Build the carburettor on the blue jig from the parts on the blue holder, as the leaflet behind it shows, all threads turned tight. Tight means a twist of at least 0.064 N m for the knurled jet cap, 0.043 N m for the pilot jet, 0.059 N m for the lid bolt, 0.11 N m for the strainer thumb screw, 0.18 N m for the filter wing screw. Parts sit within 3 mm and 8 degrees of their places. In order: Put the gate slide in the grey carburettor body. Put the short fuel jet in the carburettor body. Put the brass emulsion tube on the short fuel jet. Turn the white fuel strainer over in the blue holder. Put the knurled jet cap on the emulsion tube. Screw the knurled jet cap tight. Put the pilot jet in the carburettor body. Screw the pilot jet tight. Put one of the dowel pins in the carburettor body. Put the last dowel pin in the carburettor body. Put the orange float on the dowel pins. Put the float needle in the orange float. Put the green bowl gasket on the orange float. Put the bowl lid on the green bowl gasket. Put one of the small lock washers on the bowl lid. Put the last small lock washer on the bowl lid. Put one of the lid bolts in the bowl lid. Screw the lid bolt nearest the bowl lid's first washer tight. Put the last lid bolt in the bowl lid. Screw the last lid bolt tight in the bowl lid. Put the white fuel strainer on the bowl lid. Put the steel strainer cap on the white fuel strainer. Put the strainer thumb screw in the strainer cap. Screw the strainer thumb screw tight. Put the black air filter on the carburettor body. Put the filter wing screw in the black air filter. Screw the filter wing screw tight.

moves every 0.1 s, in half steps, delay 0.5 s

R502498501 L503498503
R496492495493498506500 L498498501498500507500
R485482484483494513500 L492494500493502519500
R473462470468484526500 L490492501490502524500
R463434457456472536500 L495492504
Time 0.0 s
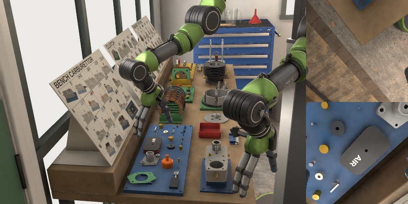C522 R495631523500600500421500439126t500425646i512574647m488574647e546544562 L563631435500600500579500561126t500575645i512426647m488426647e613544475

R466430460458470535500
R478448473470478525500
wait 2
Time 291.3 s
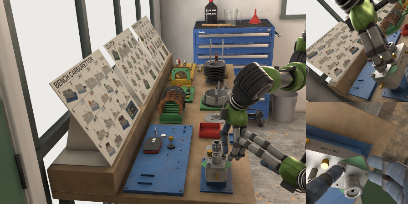C522 R551627464487597482528486405031t500473646i512522646m488522646e626580516 L560610435444494583551576540126t500575645i512426647m488426647e654579426

R534502503
R537502491
R531490491
R516480497t500505499
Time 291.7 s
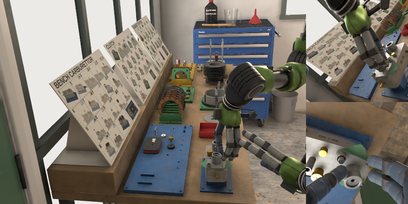C522 R546627463487598482528486405027t500478645i512522646m488522646e623580514 L560610435444494582551576540126t500575645i512426647m488426647e654579425

R485484498t500507499
R458496498
R460510497t500502500
R482516501t500499500
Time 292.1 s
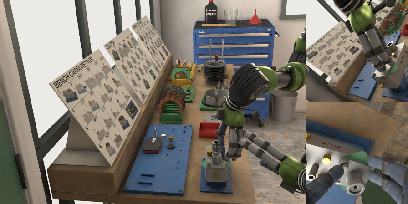C522 R549628465486597482528487405033t500472646i512522646m488522646e625580516 L560610435444494583551576540126t500575645i512426647m488426647e654579426

R509516510
R527508513
R534502503
R537500491
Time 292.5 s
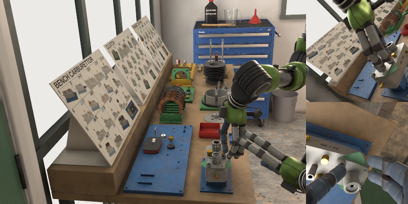C522 R549626464487597482528486405027t500478645i512522646m488522646e624580515 L560610435444494582551576540126t500575645i512426647m488426647e654579425

R531490491
R516480497t500506499
R483484499t500507499
R458496498
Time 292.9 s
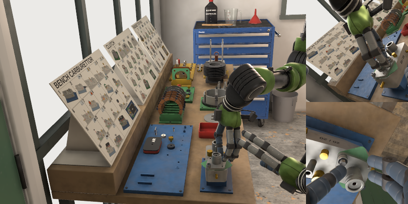C522 R547628464487597482528486405028t500477645i512522646m488522646e624580515 L560610435444494583551576540126t500575645i512426647m488426647e654579425

R460510497t500501500
R482516501
R509516510
R527508513t500499500
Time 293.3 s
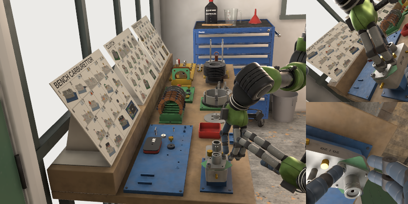C522 R551627464487597482528486405030t500474646i512522646m488522646e626580516 L560610435444494583551576540126t500575645i512426647m488426647e654579426

R534502503
R535500490t500499500
R529490492
R516482499
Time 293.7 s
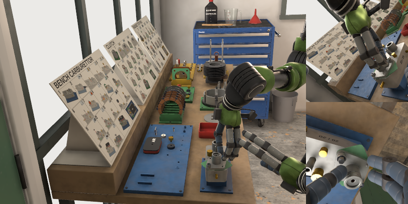C522 R546627463487598482528486405027t500478645i512522646m488522646e623580514 L560610435444494582551576540126t500575645i512426647m488426647e654579425

R486488502t500503500
R458496500t500504500
R462508497
R481516499t500501500
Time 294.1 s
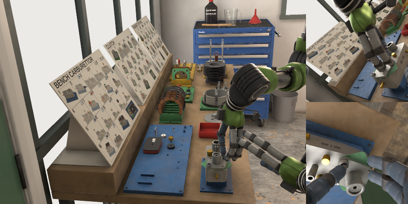C522 R549628464486597482528487405029t500476645i512522646m488522646e625580516 L560610435444494583551576540126t500575645i512426647m488426647e654579426

R509516508
R524508512t500499500
R534504503
R537502491
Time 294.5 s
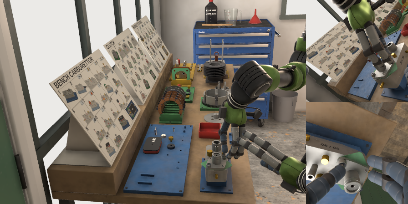C522 R549626464487598482528486405028t500477645i512522646m488522646e624580515 L560610435444494583551576540126t500575645i512426647m488426647e654579425

R533492491
R516480499
R485486500t500503500
R456494498t500504499
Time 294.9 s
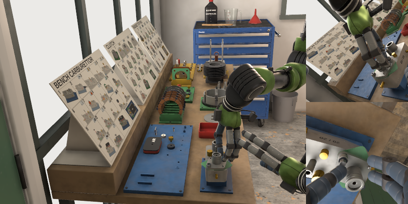C522 R547628464487597482528486405027t500477645i512522646m488522646e624580515 L560610435444494583551576540126t500575645i512426647m488426647e654579425

R453500495
Rt500503499
Rt500501500
hold
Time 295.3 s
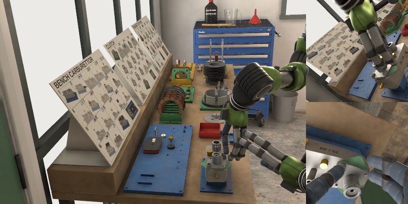C522 R551627464487597482528486405031t500474646i512522646m488522646e626580516 L560610435444494583551576540126t500575645i512426647m488426647e654579426

Rt500499500
Rt500499500
R502502501
R507508502
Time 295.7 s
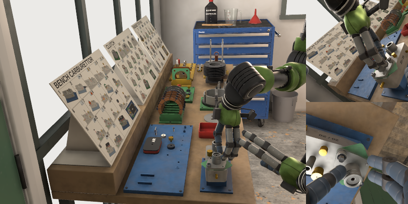C522 R545627463487598482528486405027t500477645i512522646m488522646e622580513 L560610435444494582551576540126t500575645i512426647m488426647e654579425

R512512505
R522512510
R531506512
R534502503
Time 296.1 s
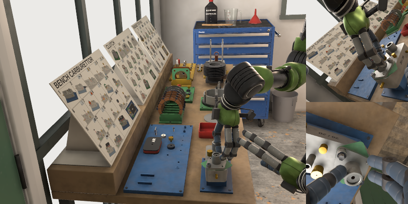C522 R545626463487597482528486405028t500477645i512522646m488522646e622580513 L560610435444494583551576540126t500575645i512426647m488426647e654579426

R535500492
R531490491t500503500
R516480497
R484486501t500503500
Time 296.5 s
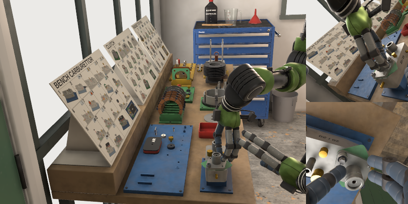C522 R546628464487597482528486405028t500477645i512522646m488522646e623580514 L560610435444494583551576540126t500575645i512426647m488426647e654579425

R458496500t500504499
R458508498t500504499
R479516500t500501500
R507516508
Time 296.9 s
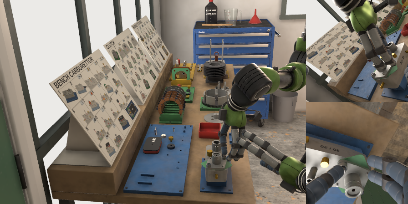C522 R551628464487597482528487405030t500474646i512522646m488522646e626580516 L560610435444494583551576540126t500575645i512426647m488426647e654579426

R524508512t500499500
R534502503t500499500
R537500491
R533492492
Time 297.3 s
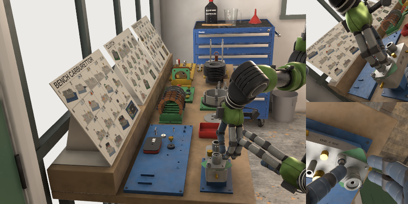C522 R547626463487597482528486405026t500478645i512522646m488522646e623580514 L560610435444494582551576540126t500575645i512426647m488426647e654579425

R523482502
R512474507
R504470507t500501499i500496500m500496500
R500478506498494499500t500499500
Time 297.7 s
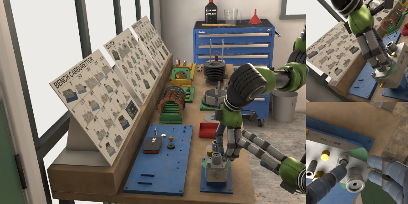C522 R547628464486597482528486405028t500477645i512522646m488522646e624580515 L560610435444494583551576540126t500575645i512426647m488426647e654579426

R496484507495484497500i500496500m500496500
R495490510493472496500i500495500m500496500
R493494510490462495500m500496500
R493496510488456495500t500504499i500499499m500498499
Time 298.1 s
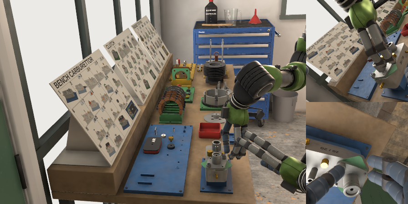C522 R552626464487597482528486405029t500476646i512522646m488522646e626580516 L560610435444494583551576540126t500575645i512426647m488426647e654579426

R492498509488452493500t500513496i500493497m500493497
R490498509488452493500t500505500i500498500m500498500
R490500509488450493500t500503501
R490500509486452496500t500500502
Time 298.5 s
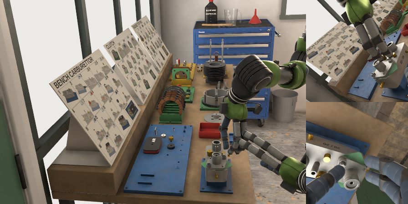C522 R551623465489597479534484407026t500475646i512518646m488518646e626581517 L560610435444494583551576540126t500575645i512426647m488426647e654579425

R493500510486452496500t500503501m500501501
R493500510486452496500t500508497i500494498m500494498
R492500509488450493500t500502500i500500501m500500501
R490500509488450493500m500501500
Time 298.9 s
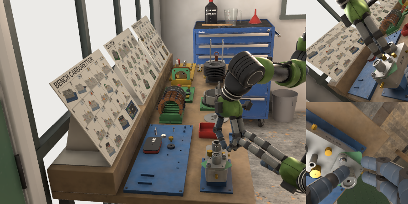C522 R550623466499596472555477420012t500483643i512513645m488512645e627581519 L560610435444494583551576540126t500575645i512426647m488426647e654579425

R490500507488452493500i500503501m500503501
R490502509486452494500
R490502509488454493500
R490504509488460495500
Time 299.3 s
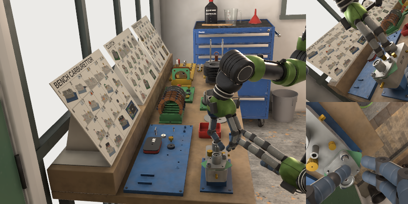C522 R548623467511594466573469438011t500485645i512513646m488513646e627581520 L560610435444494583551576540126t500575645i512426647m488426647e654579425

R490506509493470496500
R494506508496482499500
hold
R501502502498496501500
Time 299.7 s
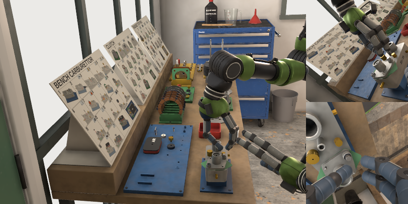C522 R547623468524590465585463462011t500485645i512514647m488514646e625581519 L560610435444494583551576540126t500575645i512426647m488426647e654579425

hold
hold
hold
R522504510500494500500
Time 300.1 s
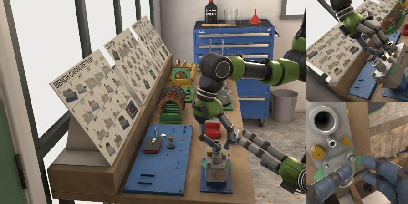C522 R545624470533588466589459480012t500485645i512514646m488514646e621580519 L560610435444494583551576540126t500575645i512426647m488426647e654579426

R540510517500488500500
R542516517500488500500
R527518509
R511514495
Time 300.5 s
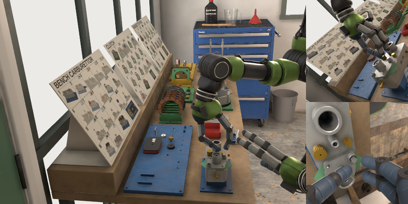C522 R545624470533588466589459482012t500485645i512514646m488514646e621580519 L560610435444494583551576540126t500575645i512426647m488426647e654579426

R500508485
R496502478
R497500476500502500500
R502498472500514500500
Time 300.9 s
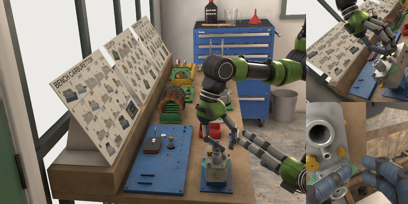C522 R550626472535588467590459486012t500485645i512514646m488514646e625581520 L560610435444494583551576540126t500575645i512426647m488426647e654579426

R508498471498528501500
R508498471498540501500t500497501
R506498469496546501500
R502500470496548501500t500498502
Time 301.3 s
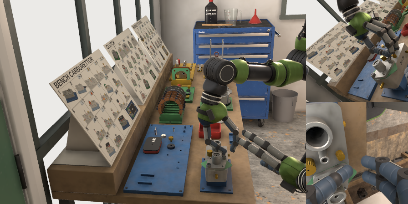C522 R550628471536588468590459487010t500486645i512514646m488514646e625581520 L560610435444494583551576540126t500575645i512426647m488426647e654579425

R500500471496548501500
R496500472496548501500
R494502471496548501500
R492502471496548501500
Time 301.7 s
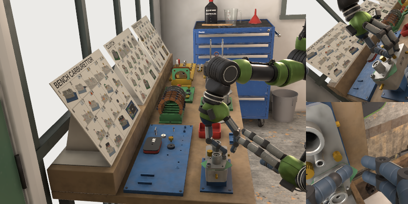C522 R551627471531588464587459473011t500485645i512514646m488514646e626581521 L560610436444494583551577540126t500575645i512426647m488426647e654579426

R490502472497548503500
R488502472497548503500
R486502473495548504500
R485502475495548504500
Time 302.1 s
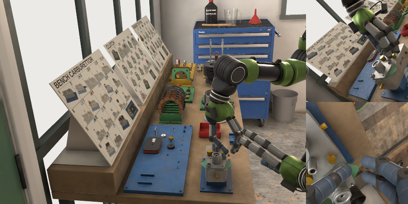C522 R552627469520589458577459450012t500485645i512514646m488514646e629581522 L561610436444494583550577540126t500575645i512426647m488426647e654579425

R483502476495548504500
R481502476497548503500
R479502477497546503500
R477502479497534503500
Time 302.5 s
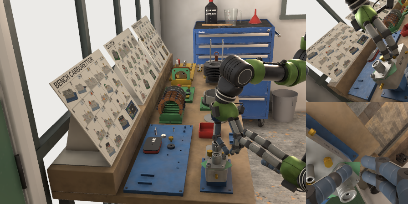C522 R552627468508589455561460432012t500485645i512514646m488514646e632581523 L561610436444494583550577540126t500575645i512426647m488426647e654579425

hold
hold
hold
hold
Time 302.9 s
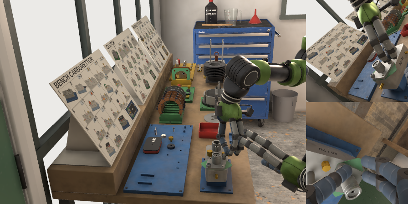C522 R552627467495589454541460418012t500485645i512514646m488514646e633581523 L561610435444494583550577540126t500575645i512426647m488426647e654579425

hold
R491502492
R502500499t500498502
R505496503497490503500
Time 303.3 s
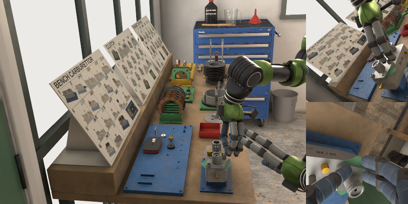C522 R551627466490589455530460414012t500485645i512514646m488514646e633581523 L561610435444494583550577540126t500575645i512426647m488426647e654579425

R502490506497482503500
R485484519498472501500
R465480531499468502500t500499500
R463482530499476502500
R470488519t500499499
Rt500501499
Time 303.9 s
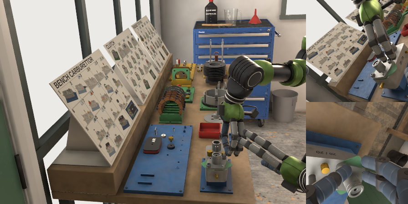C522 R552627466489588454531459414012t500484646i512514646m488514646e634581524 L560610435444494582550576540126t500575645i512426647m488426647e654579425

hold
hold
hold
hold
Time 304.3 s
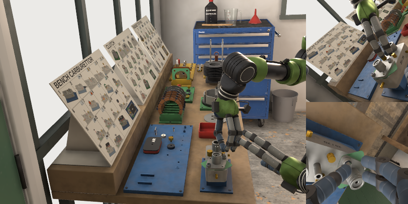C522 R548624470496588452544459420013t500484647i512514646m488514646e633581523 L560610435444494582551576540126t500575645i512426647m488426647e654579425

hold
R494486516t500498499i500503500m500503500
R486476537502498499500
R471476571508498500500t500498500i500502500
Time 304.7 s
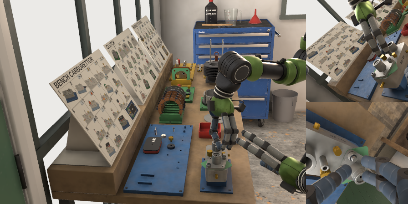C522 R547624471497588452545459421012t500484646i512514646m488514646e632581523 L560610435444494583551576540126t500575645i512426647m488426647e654579425

R459484597516498499500
R450498616523500500500
R447508626527500499500
R445516628529500498500
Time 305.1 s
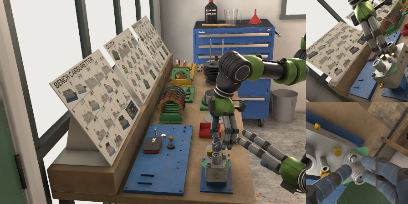C522 R547624471497588452546459421013t500484646i512514646m488514646e632581523 L560610435444494583551576540126t500575645i512426647m488426647e654579425

R445522628530500497500
R445526628531498499500
R445528628531498499500
R447530626531498499500
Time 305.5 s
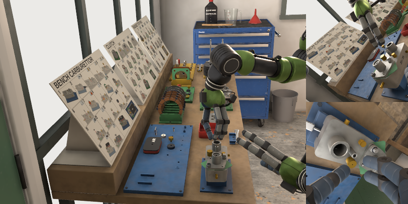C522 R541621484498591458546464419017t500482646i512516647m488517646e630581523 L560610435444494583551576540126t500575645i512426647m488426647e654579425

R447532626531500499500
R447534626529500500500
R447536626527500500500
R446540624525500499500
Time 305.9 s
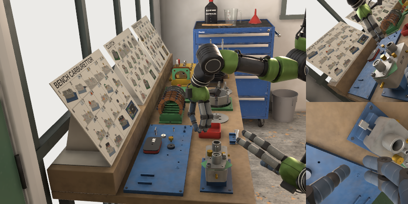C522 R532625504499596472546475415017t500482646i512516647m488517646e624581522 L560610435444494583551576540126t500575645i512426647m488426647e654579425

R448542621521500500500
R457538602
R466532578
R480522547
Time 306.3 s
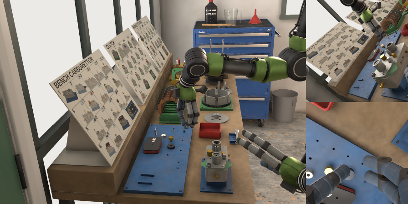C522 R523630524500599487546488412017t500482646i512516646m488517646e617580523 L560610435444494583551576540126t500575645i512426647m488426647e654579426

hold
R498504509502500501500
hold
hold
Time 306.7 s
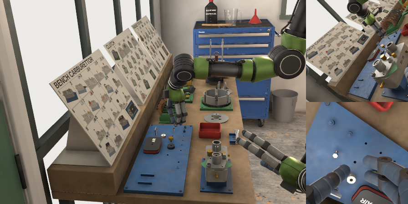C522 R515636543501600498546498411017t500482646i512516646m488517646e609578525 L560610435444494583551576540126t500575645i512426647m488426647e654579426

R502498499
R502500499
R502510499
R502520499
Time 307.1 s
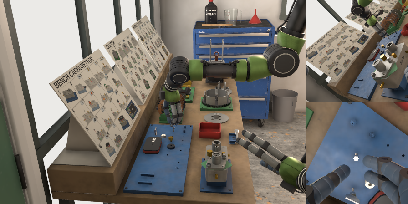C522 R512639549500600499547499411017t500482646i512516647m488517646e606577527 L560610435444494583551576540126t500575645i512426647m488426647e654579426

R502528499
R502530499
R502526499
R502518499
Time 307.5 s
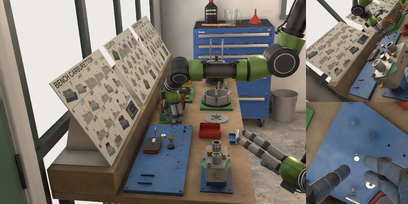C522 R512639549500600500546500411017t500482646i512516647m488517646e606577527 L560610435444494583551576540126t500575645i512426647m488426647e654579426

R502510499
hold
hold
Rt500505500i500496500m500496500
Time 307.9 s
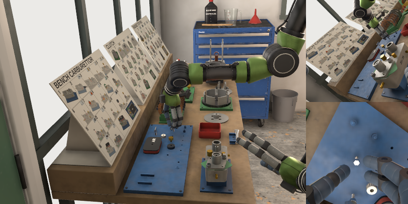C522 R512643549500600500547500411017t500482646i512516647m488517646e606577527 L560610435444494583551576540126t500575645i512426647m488426647e654579426

Rt500506500i500495500m500495500
Rt500506500
Rt500506500i500495500m500495500
Rt500506500i500495500m500495500
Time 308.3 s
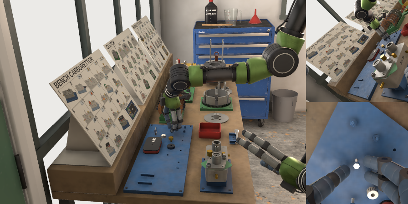C522 R512645549500600500547500411017t500482646i512516647m488517646e606577527 L560610435444494583551576540126t500575645i512426647m488426647e654579426

Rt500506500i500495500m500495500
Rt500501500i500499500m500495500
Rt500502499i500498499m500498500
R502500501t500505498i500495498m500499499
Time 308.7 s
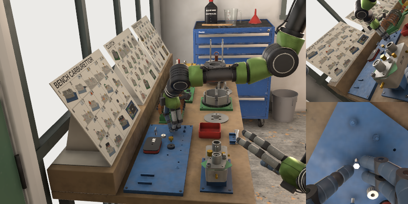C522 R512645549500600500547500411007t500488646i512512647m488512647e606577527 L560610435444494583551576540126t500575645i512426647m488426647e654579426

Rt500506497m500499499
Ri500494498
R502494499t500505498
R502486499t500504499
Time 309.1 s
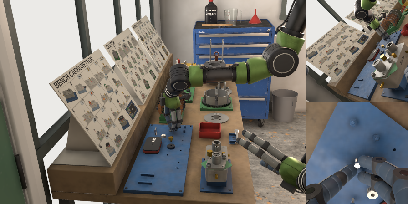C522 R512645549500600500546500411000t500491646i512511647m488507647e606577527 L560610435444494583551576540126t500575645i512426647m488426647e654579426

R502476499
R502470499
R502474499
hold
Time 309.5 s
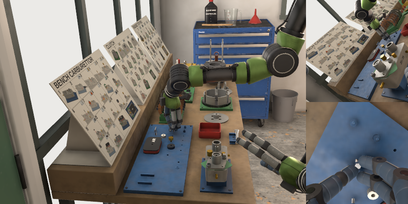C522 R512645549500600500546500411000t500493645i512511647m488506646e606577527 L560610435444494583551576540126t500575645i512426647m488426647e654579426

hold
hold
hold
R507490479
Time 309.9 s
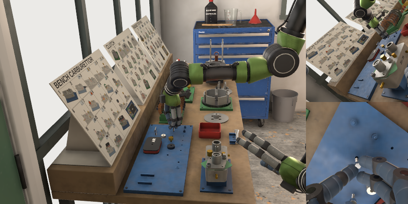C522 R512642549500600500547500411000t500493646i512511647m488506646e606577527 L560610435444494583551576540126t500575645i512426647m488426647e654579426

R510482455500498500500
R519472422500496500500
R524466395499494498500
R528464380497492497500
R530464373497490497500
